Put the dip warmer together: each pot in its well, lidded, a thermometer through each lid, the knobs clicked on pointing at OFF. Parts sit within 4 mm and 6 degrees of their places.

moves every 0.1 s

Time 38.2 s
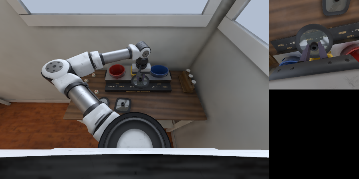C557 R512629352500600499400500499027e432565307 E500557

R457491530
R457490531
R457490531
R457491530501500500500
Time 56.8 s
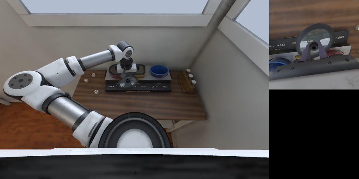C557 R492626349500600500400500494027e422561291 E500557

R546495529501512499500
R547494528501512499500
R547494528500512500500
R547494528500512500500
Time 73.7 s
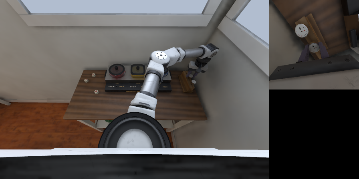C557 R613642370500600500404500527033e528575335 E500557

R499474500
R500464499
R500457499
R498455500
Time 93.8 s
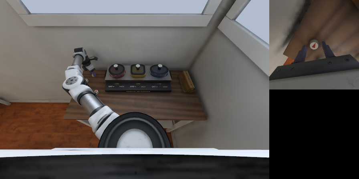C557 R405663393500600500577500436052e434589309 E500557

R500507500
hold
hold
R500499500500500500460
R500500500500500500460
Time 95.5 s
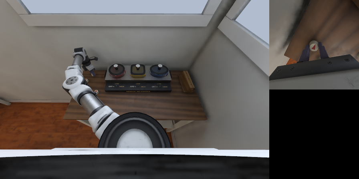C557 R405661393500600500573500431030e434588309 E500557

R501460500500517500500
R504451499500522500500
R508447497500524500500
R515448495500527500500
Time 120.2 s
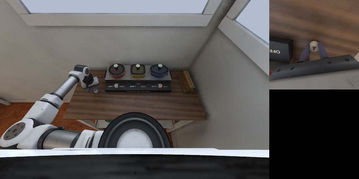C557 R423660347500600500409500459028e412585258 E500557

R525464502500473500500
R538471503499471500500e500491508
R548483504499471500500e502499516
R554493505500473499500
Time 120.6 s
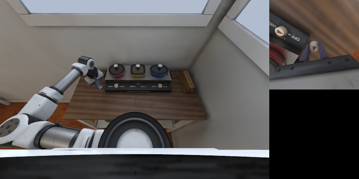C557 R438645349500600500436500423028e412581262 E500557

R556498505500474499500
R556499505500474500500
R557500505500474500500
R557500505500474499500e511508534
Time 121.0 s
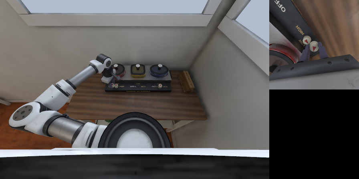C557 R462645351499600500469500405028e414582273 E500557

R556499506500474499500e514510537
R556499506500475500500e516507539
R556499505500475500500e519505540
R556499505500475499500e522506540
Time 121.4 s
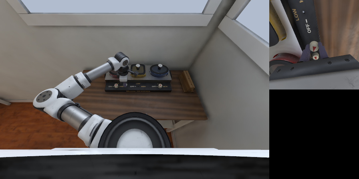C557 R486644353499600500506500400028e421584290 E500557

R553500505500476499500e523508537
R547500504500478500500e524508534
R534499503500484500500e518504524
R521499502500490500500
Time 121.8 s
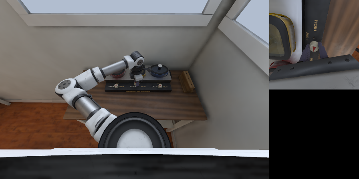C557 R506644355500600500536500407028e430587304 E500557

R509499501
hold
hold
R500507501500499499500
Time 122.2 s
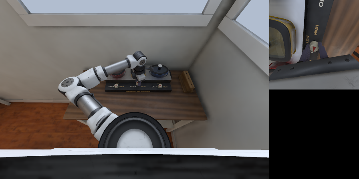C557 R508644355500600500539500408028e432587306 E500557

R501513501
R501515500500499500500
R501514500
R501512500
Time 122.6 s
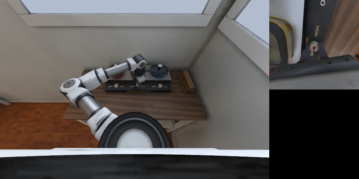C557 R509649355500600500540500409028e432590305 E500557

R500511500
R500511500
R500512500
R499512501
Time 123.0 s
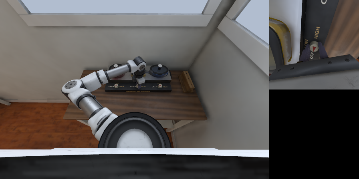C557 R509653355500600500540500409028e432592306 E500557

R499516501
hold
R499516501
R499516501500499500500
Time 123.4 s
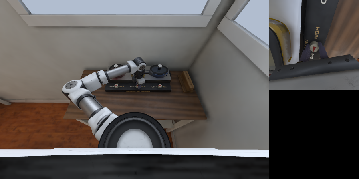C557 R509654356500600500540500408028e432592306 E500557

hold
hold
R499511501
R499507501
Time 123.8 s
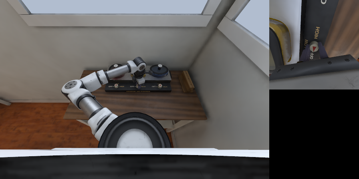C557 R509654355501600500540500408028e432592306 E500557

R499502501
R499499501
R499498501
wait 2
R500500500500500500500
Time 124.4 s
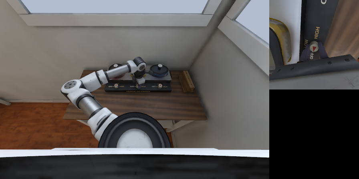C557 R509653355501600500540500408028e432592305 E500557

hold
hold
hold
R500500500500500500515
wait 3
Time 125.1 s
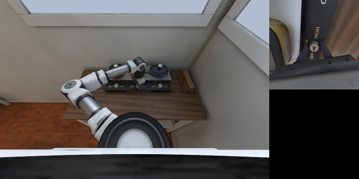C557 R509653355501600500540500408043e432592305 E500557

hold
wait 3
R500493500500499500500
R499484500500499501525
R499472498
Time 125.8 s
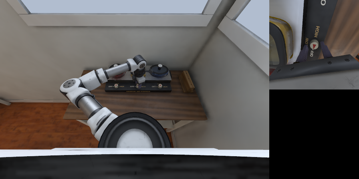C557 R509650355500600500541500409043e432590305 E500557

R500463494500500500540
R500458483500500500540
R501459472499500500540
R500463467499500500540e491486490
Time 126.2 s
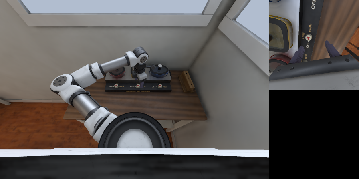C557 R509633348500600500541500409072e429581304 E500557

R500469469500500500538e492490490
R500479476e493490494
R500488485499500500500e495485495
R500495494e498489498
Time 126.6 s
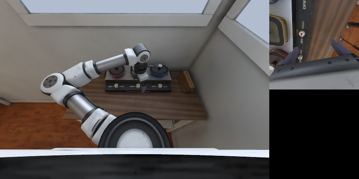C557 R509623338500600500541500409110e426576300 E500557

R500498498e499496500
Re500499500
hold
hold
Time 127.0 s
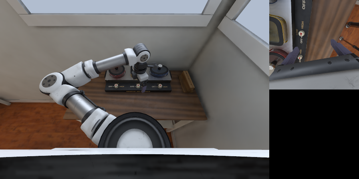C557 R509623337500600500541500409110e426575300 E500557

hold
hold
hold
hold
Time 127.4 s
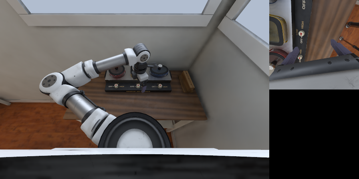C557 R509623338500600500541500409110e426575300 E500557

hold
hold
hold
hold
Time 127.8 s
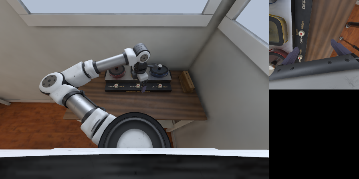C557 R509623338500600500541500409110e426575300 E500557

done
